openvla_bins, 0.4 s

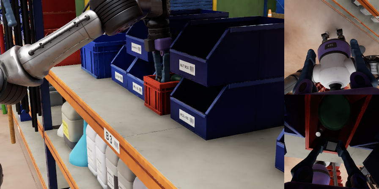R 63 -53 1301, 9 96 25, 37 20 -91, 26. L -440 -219 1294, 3 96 27, 93 8 -37, 100. Camera 405, -2 -96 -27

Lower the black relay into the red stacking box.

126 160 135 128 128 128 1 128 128 128 128 128 128 255
